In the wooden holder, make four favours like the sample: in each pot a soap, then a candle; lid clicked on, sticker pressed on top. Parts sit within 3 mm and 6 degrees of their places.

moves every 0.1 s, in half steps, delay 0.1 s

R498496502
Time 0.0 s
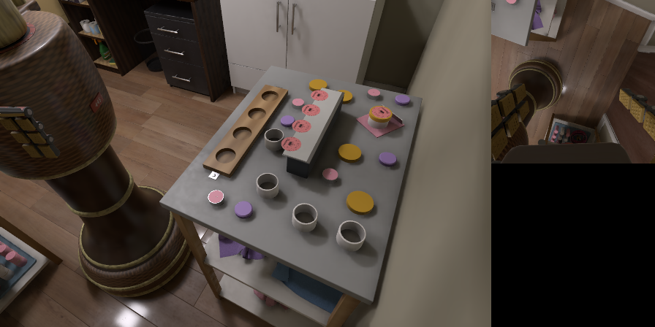C549 R412577312500600501489501401132e374432373

R498500502
R498510502e504516497
R498524502e502530498
R497536505e502542498
R498544502e505546495
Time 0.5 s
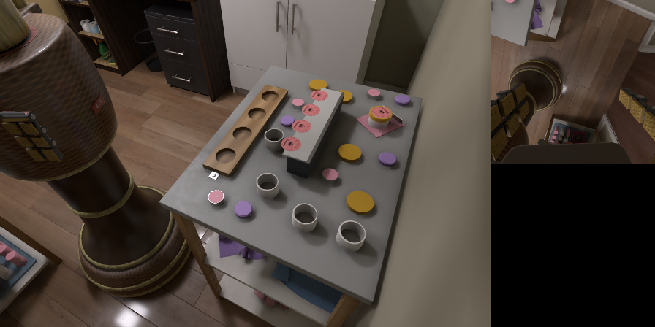C549 R412580312499600501489501401132e374435372

R498548502e507550493
R498548502e505548493
R498538502e502544498
R498536502e502542500
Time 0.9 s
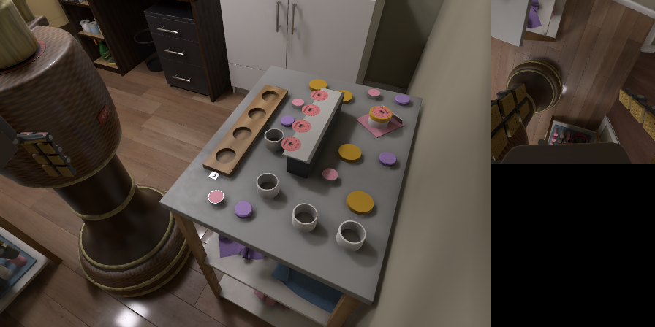C549 R412592312499600501489501401132e375447372

R498536502e502544498
R498540502e504546497
R498542500e503546495
R498540502e503544495
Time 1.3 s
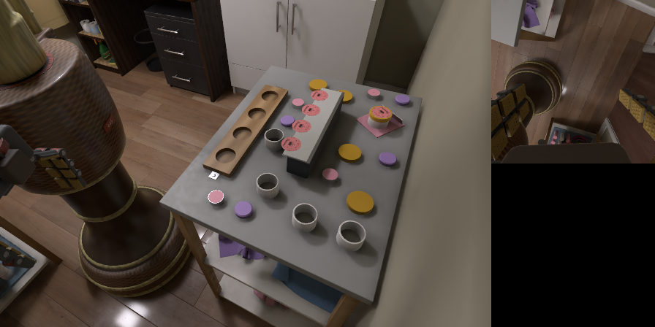C549 R412600312499600501489501401132e375454372

R498536502e502542498
R498534502e502542500
R498534502e502542500
R498534502e502542498
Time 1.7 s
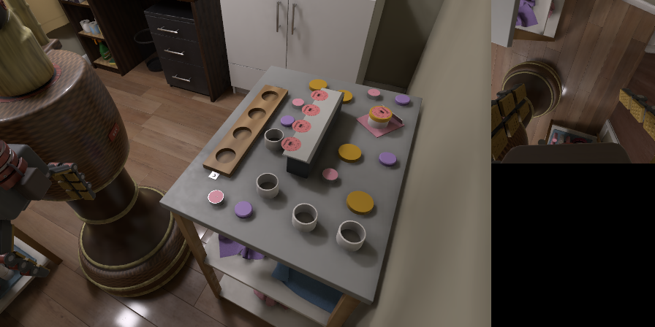C549 R412609312499600501489501401132e375465372

R498530502e500540500
R498520502e498532502
hold
hold
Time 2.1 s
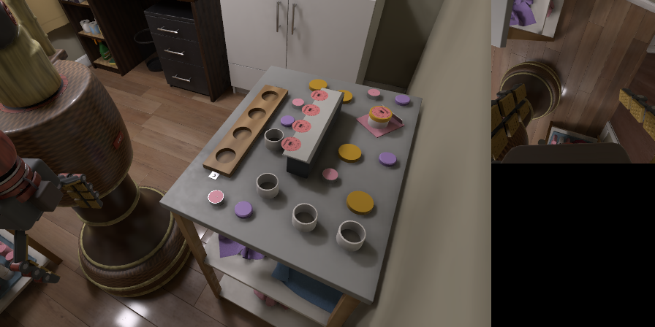C549 R412615312499600501489501401132e374471373

hold
hold
hold
hold
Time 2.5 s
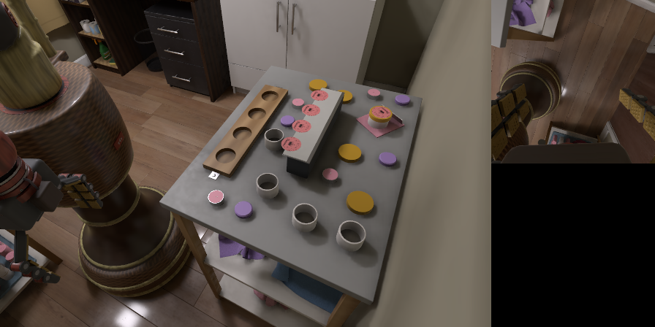C549 R412615312499600501489501401132e374471373

hold
Re500506500
Re499510504
R498496502e497512507
Re495514507
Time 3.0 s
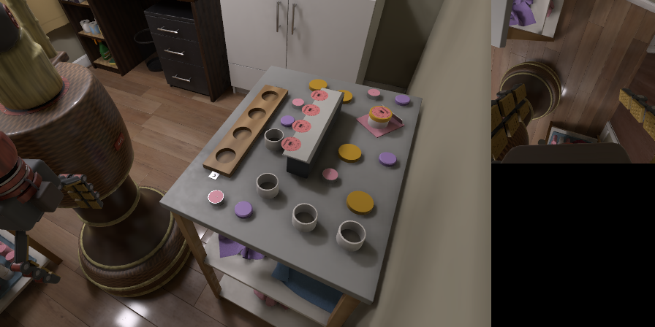C549 R412615312499600501489501401132e374472374

Re496516509
Re494520511
R498494500e492522514
Re492524514
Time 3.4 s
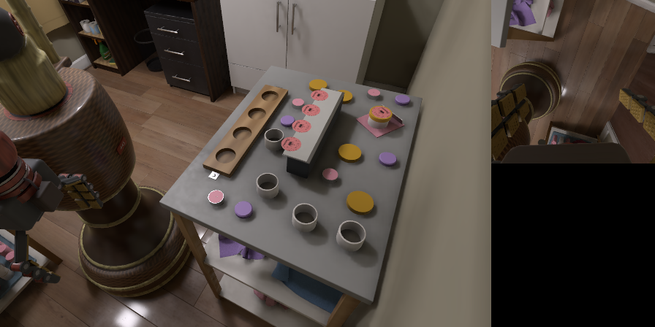C549 R412615312500600501489501401132e372474376

Re492524514
Re492524514
Re494524511
Re494522511
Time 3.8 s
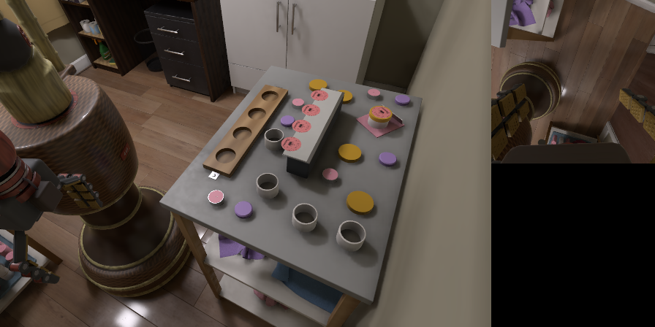C549 R411615312500600501489501401132e370479380

Re494522511
Re494522511
Re496522509
Re496522509
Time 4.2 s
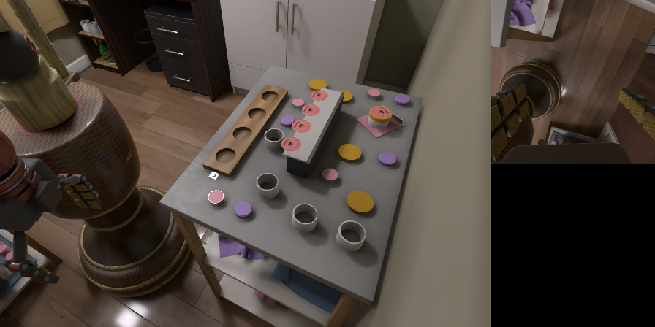C549 R411615312500600501489501401132e368484383

Re496522509
Re496522509
Re496522509
Re496522509
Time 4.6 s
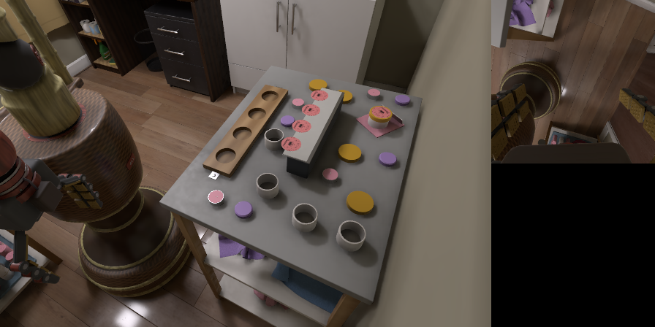C549 R411615312500600501489501401132e366489386

Re495522507
Re497520507
Re497520507
Re497520507
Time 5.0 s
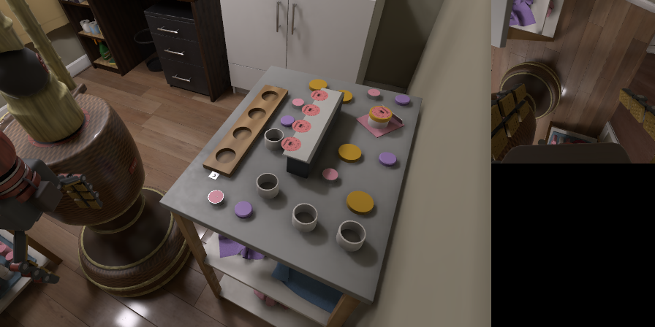C549 R411615312500600501489501401132e365492387

R498498502e497520507
Re497520505
Re497520505
Re497520505
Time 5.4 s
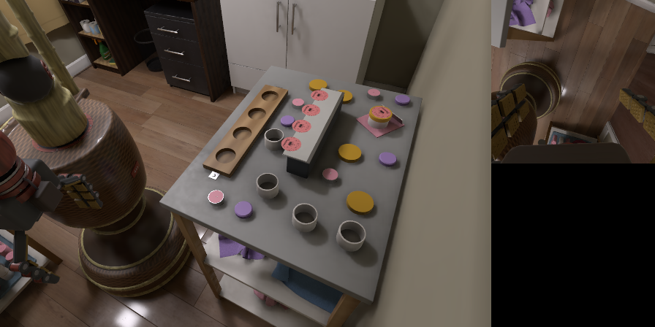C549 R412615312500600501489501401132e364497390

Re497520505
Re497520505
Re497520505
R498498502e497520505
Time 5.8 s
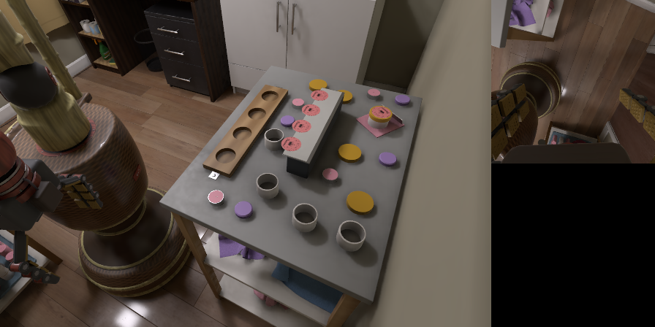C549 R412615312500600501489501401132e363500391

Re499520504
Re499518504
Re498514502
hold
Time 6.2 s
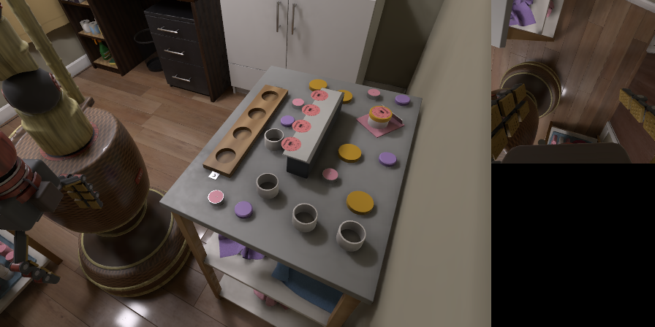C549 R412615312500600501489501401132e362504393

hold
hold
hold
hold
B505502500
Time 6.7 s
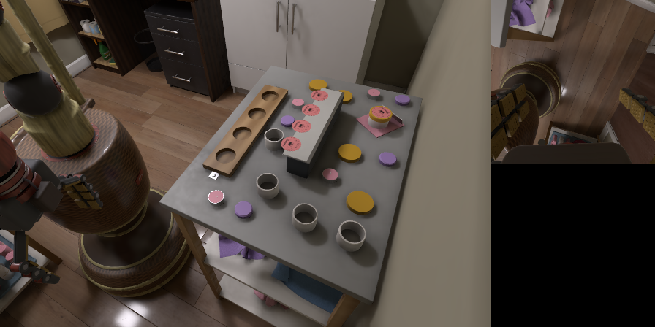C549 R412615312499600501489501401132e362504393

B512506500
B520511500
B528515500
B535518499
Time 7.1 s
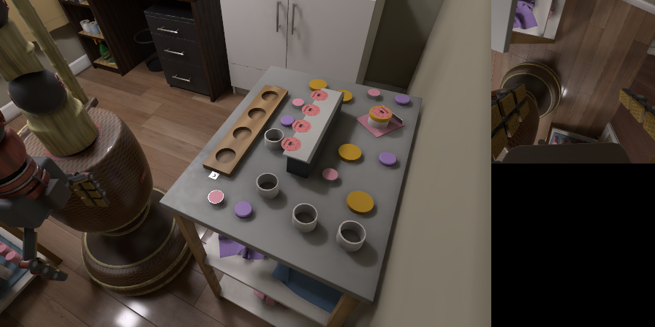C549 R416615313500600501489501401132e367504395

B540521499
B545524499
B548525500
B549526500
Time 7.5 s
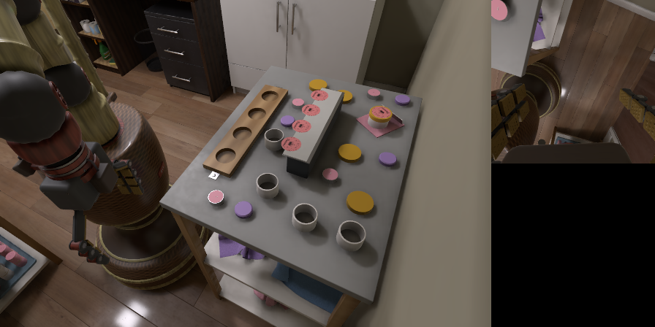C549 R436615321500600501489501401132e389504403

B549526500
B548525499
B545523499
B541521500
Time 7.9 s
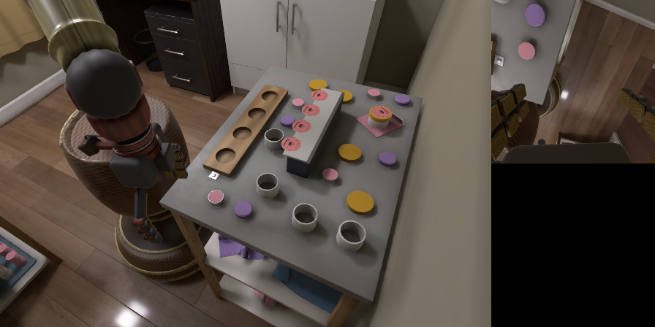C549 R457615330499600501488501401132e410504412

B535519500
B529515500
B521511500
B513507500
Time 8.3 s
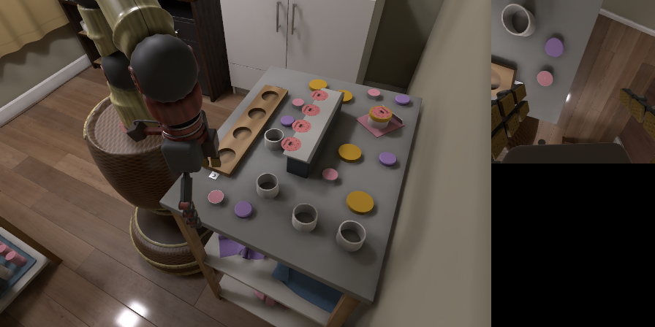C549 R471615335499600501488501401132e421504416

hold
hold
hold
hold
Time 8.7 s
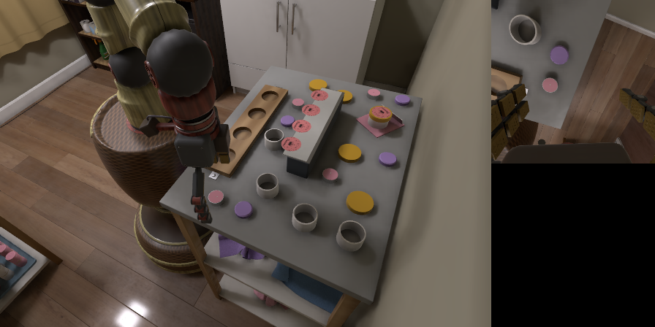C549 R474615336500600501488501401132e425504417

hold
hold
hold
R500496502500500500460
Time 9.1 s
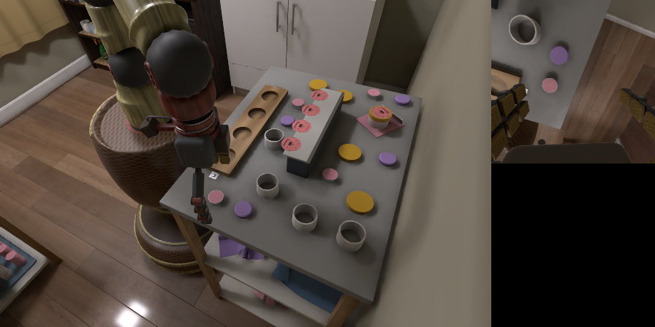C549 R474615336499600501488501401132e425504417

R514498501500500500460
R535502500500500500460
R559504500500502500500
R577506498500502498460
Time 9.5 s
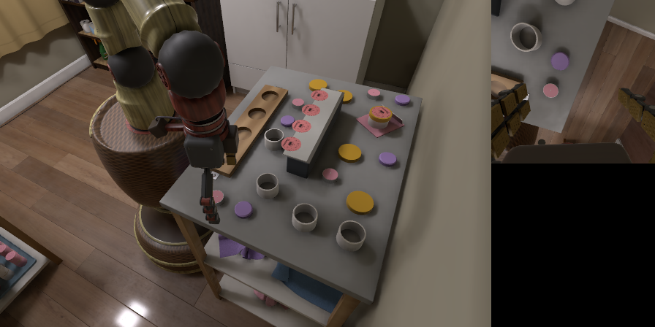C549 R481616336499600501488501401123e429506414

R591508496498502498460
R597508495498502498460
R597508497500502498462
R595508497500502498500
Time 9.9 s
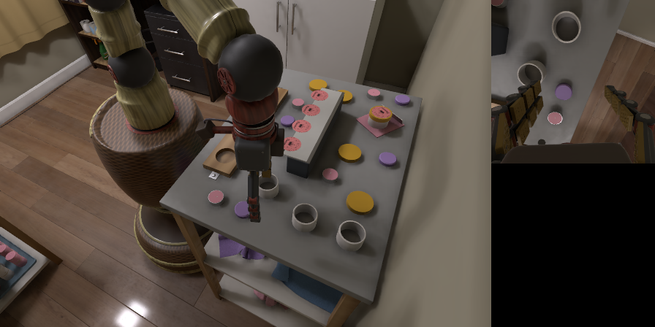C549 R501618334499600500486500401087e439510408

R587508498499502496500
R577506498499502496500
R555502498
R535500500
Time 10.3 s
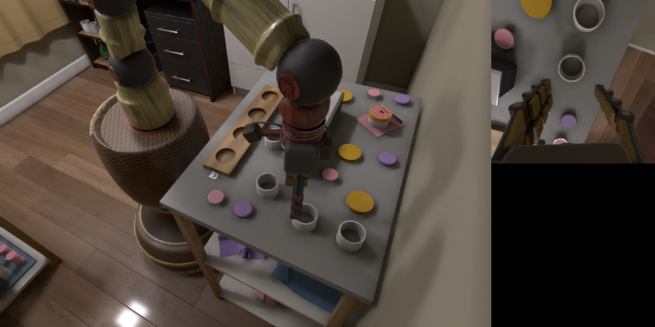C549 R516620334499600500485500401068e447514404

R514498501
R502496502
hold
hold
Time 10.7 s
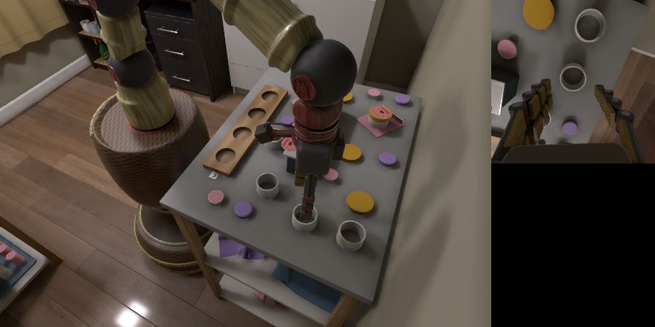C549 R520621333500600500485500401068e450516403

hold
hold
R496494503
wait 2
R498496502
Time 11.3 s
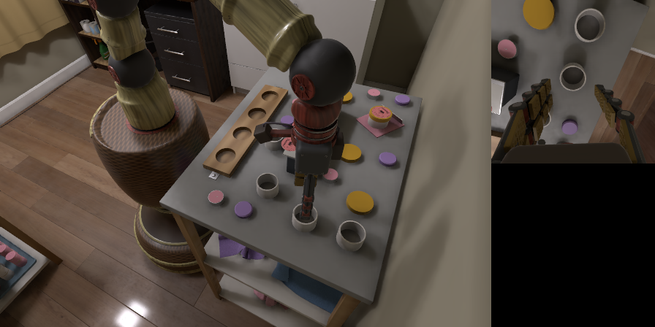C549 R519620333500600500485500401068e450516403

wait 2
R500518502498502500500
R504542501
R505562503
R502562502500498500491
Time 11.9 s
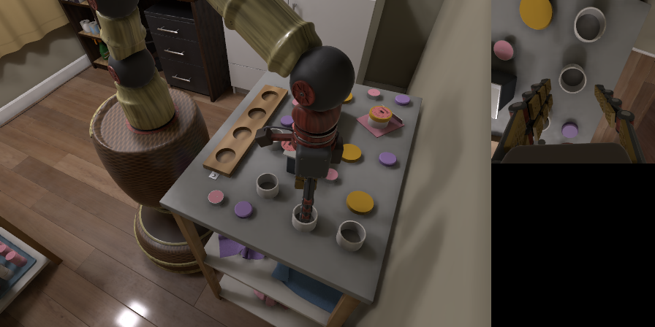C549 R520625333500600500484500401068e451517402

R500550502
R498534502
R498516502
R498504502
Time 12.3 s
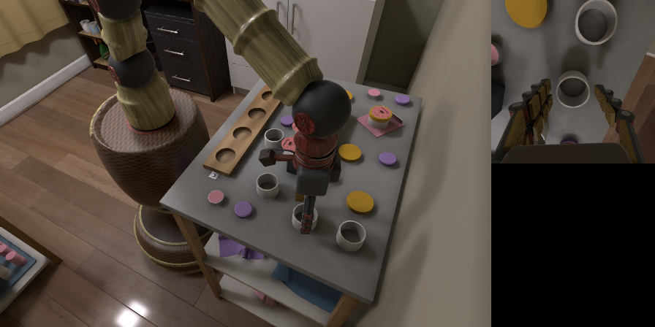C549 R521637333500600500485500401067e454521399

hold
R498496502500502500490
hold
R498496502500500500500
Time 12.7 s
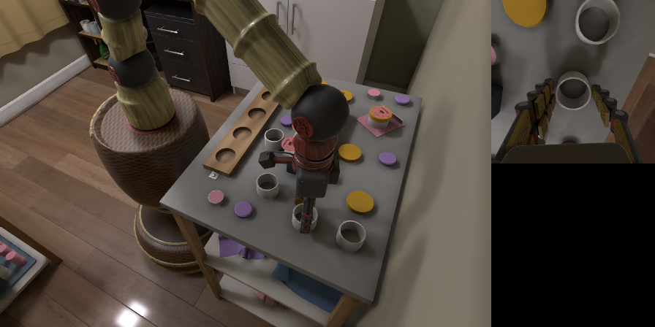C549 R521637333500600500484500401056e454521399

hold
hold
R498496502500500500496
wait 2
R498474502
R495452505
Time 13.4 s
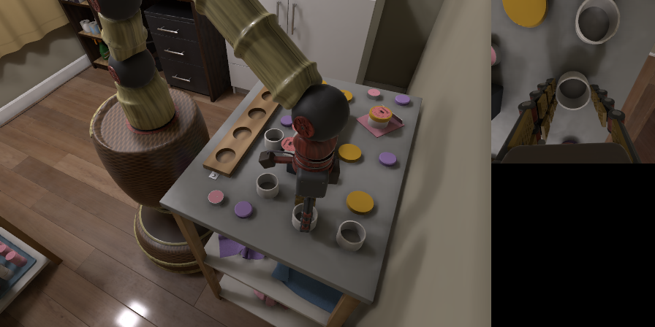C549 R521637333500600500484500401052e454521400

R483432519500504500500
R467432541500508500500
R452440561500512500500
R440456574500516500500
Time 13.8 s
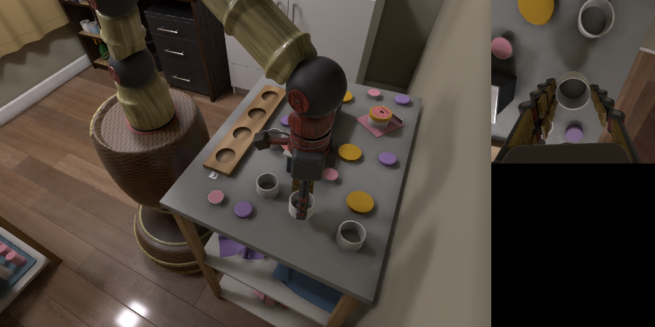C549 R516624339500600499480499402052e445513408

R435466579502518500500
R435470581502518502500
R435472581502518502500
R433480581502518502500
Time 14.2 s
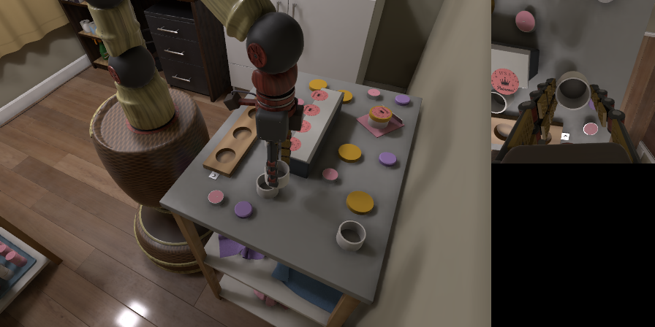C549 R503618355501600499468499405052e432505423

R435500579502516502500
R439524576502516502500
R445540567502514502500
R453542557500512500500
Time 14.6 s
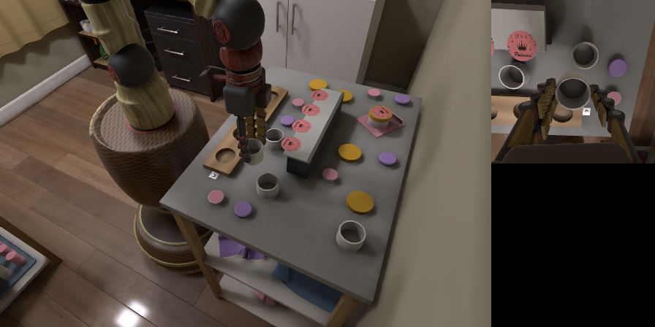C549 R492619369500600499458500409052e423502432

R467532541500510500500
R476520527
R488508512
hold
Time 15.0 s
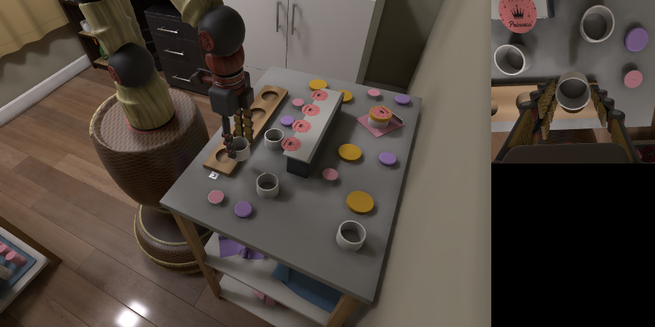C549 R484627379500600499452499412052e417502437

hold
R498496500500502500500
hold
R491500506
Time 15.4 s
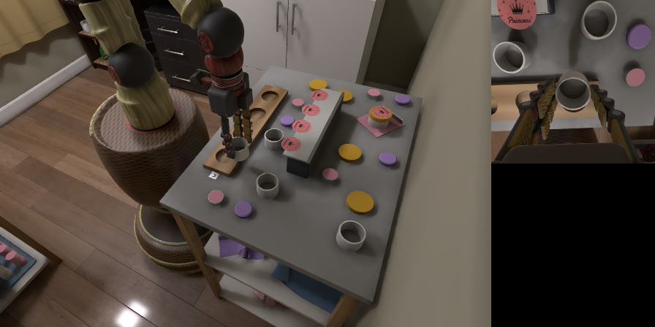C549 R484627379500600500451500413052e417502437

R480504512
R469506518
R463506521
R463506521
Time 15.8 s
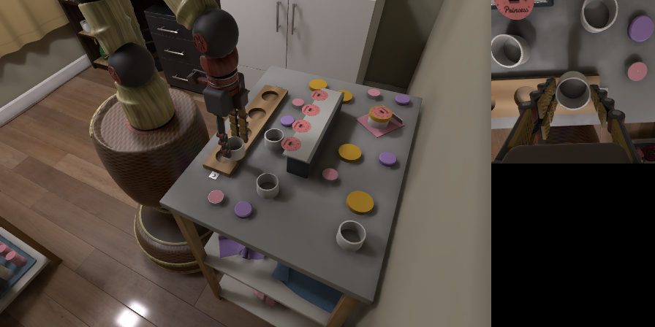C549 R479628381500600499452500413052e413502440

R470506516
R481506509
R491512504
R496514501
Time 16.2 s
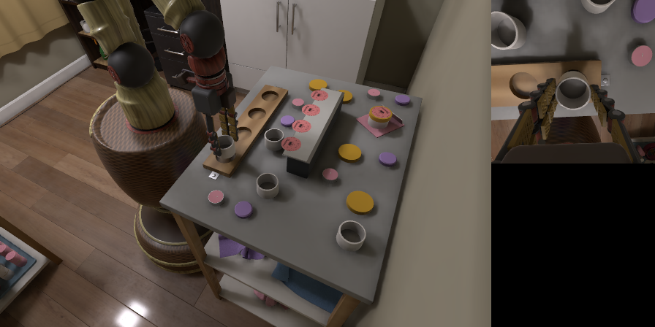C549 R474630384500600499451500413052e411502442

R498512500
R498508500
R498508500
R498506500
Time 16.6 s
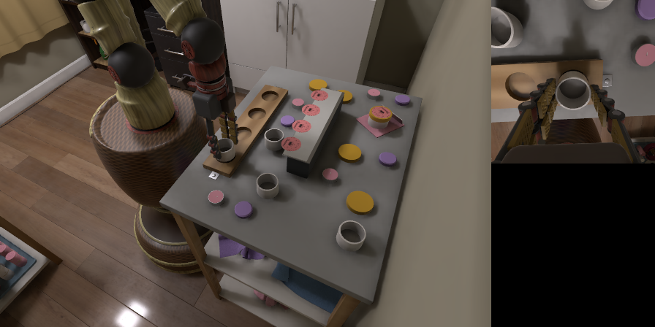C549 R474633384500600500451500413052e412502441

hold
hold
hold
R498504500
R500510500
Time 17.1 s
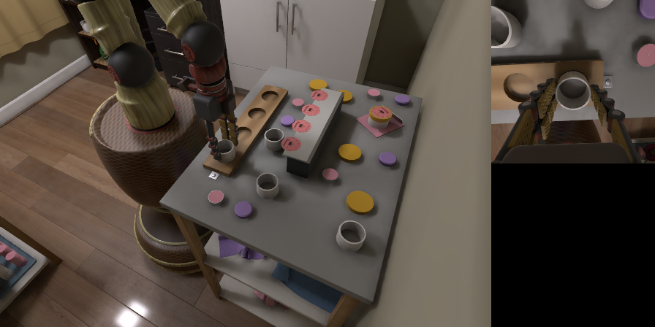C549 R474634384500600499451500413052e413502440

R500510500
R498506500500500500510
hold
R498498500
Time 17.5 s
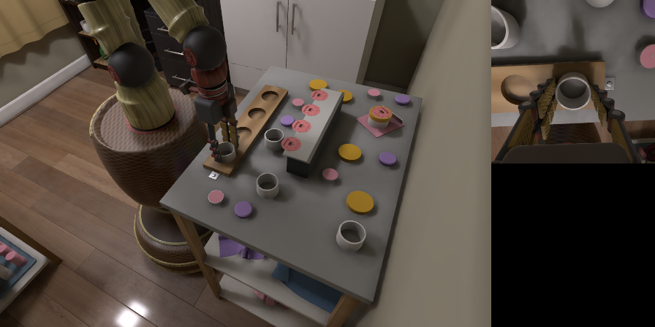C549 R474636384500600500451500413052e414503439

hold
hold
hold
R498494500
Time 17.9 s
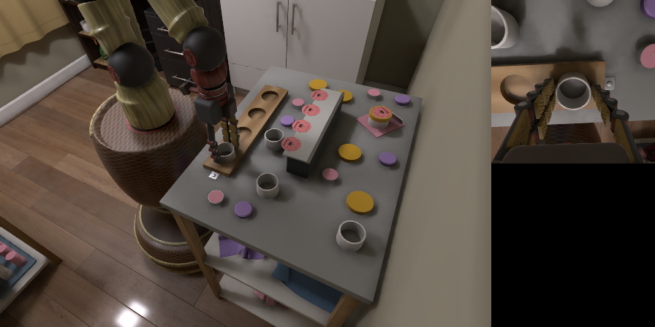C549 R474636384500600500451500413063e414503439

R498478500
R502460498500500500506
R517450481
R536452461
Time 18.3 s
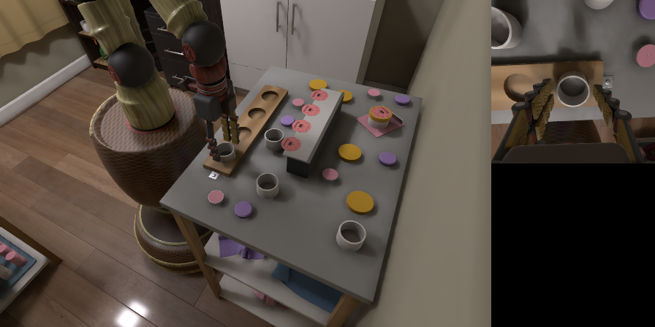C549 R475631384500600500451499413068e413502441

R553470444
R563490434
R566502429
R564504429500500498500
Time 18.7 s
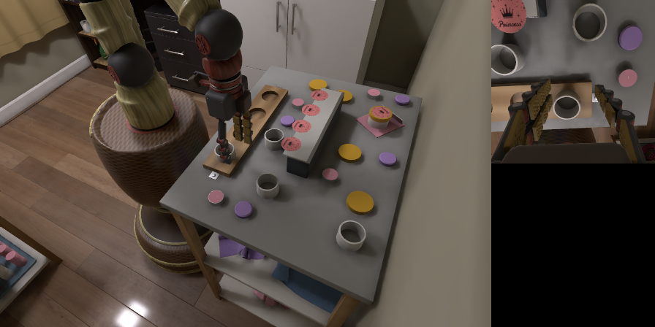C549 R485626374499600500451500413069e420502433

R558504437
R549506446
R536504461
R522502476
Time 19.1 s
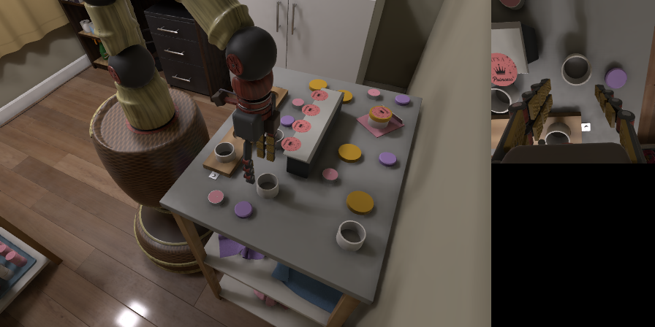C549 R499628359499600501451500413069e434507420

R508498490
R502496500
R498496502
hold
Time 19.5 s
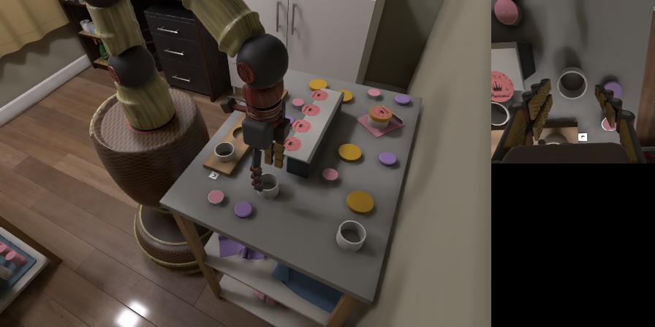C549 R501628356500600500451500413069e435507419

R498502502
R500518502
R500536502500500500491
R500542502
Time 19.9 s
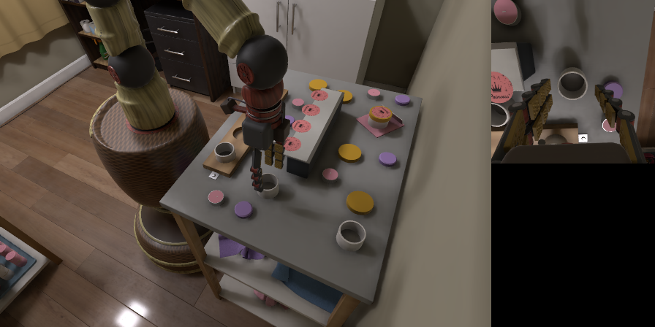C549 R501631356500600500451500413069e437509417

R500534502
R498516502
hold
hold
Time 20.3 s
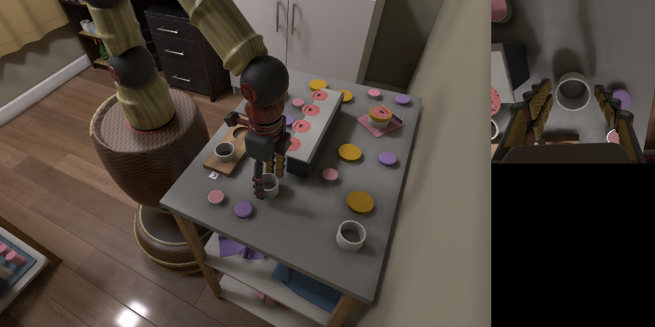C549 R501638356500600500451500413061e439510416

R498498502500500500490
hold
hold
hold
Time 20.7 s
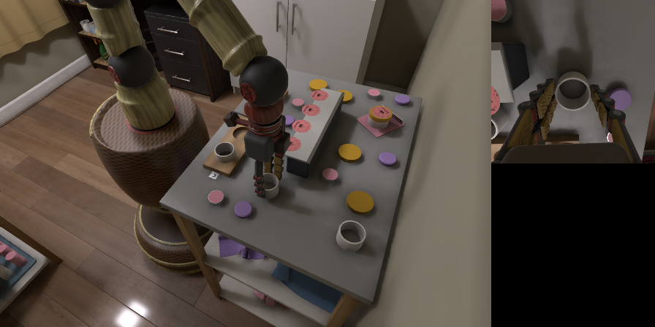C549 R501638356500600500451500413053e439510416

hold
R498496500500500500496
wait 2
R498496502
R498492502
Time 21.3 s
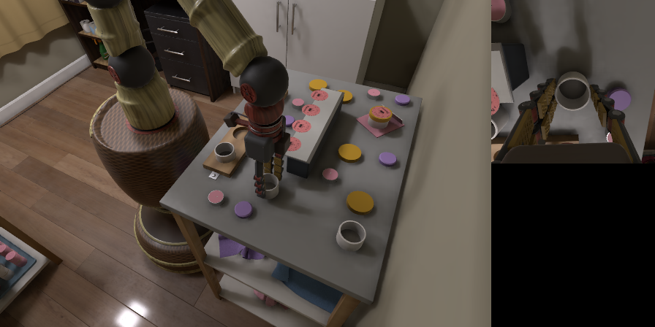C549 R501638356500600500451500413052e439510416

R498474502
R499452504
R497424509
R495410519
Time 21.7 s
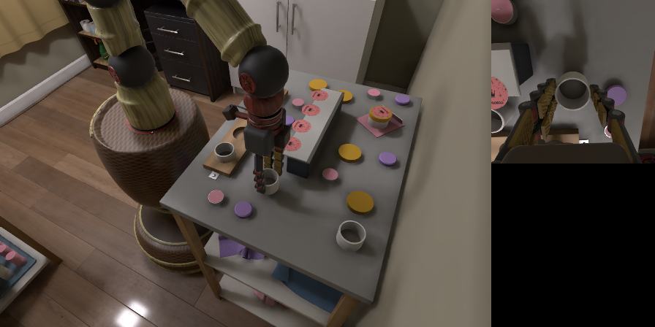C549 R501629357500600500451500413052e436507419

R494416544
R490438571500500500500
R486466592
R484488602
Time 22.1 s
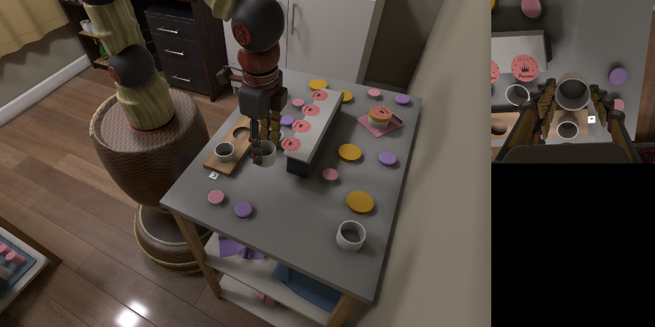C549 R499616370500600499451499413052e426503430

R483504607
R484512604
R485524596
R488534581
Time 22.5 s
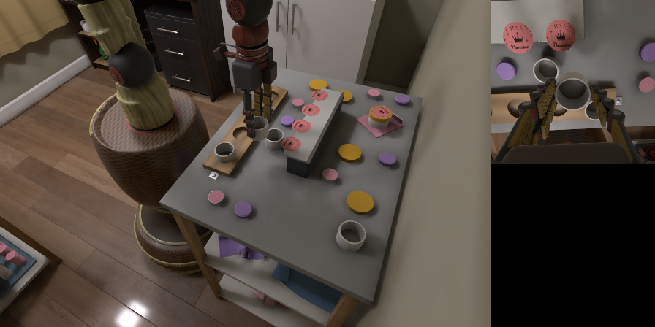C549 R496619391500600499451499413052e418501439

R490530559
R494518536
R495506517
hold
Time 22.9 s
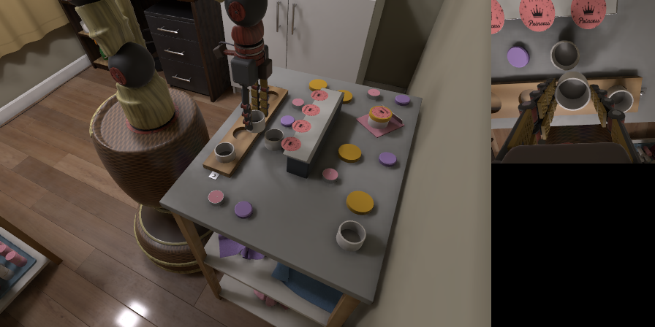C549 R495623400500600499451499413052e416501441

R498498500
hold
hold
hold
R498498498
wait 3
R487504504
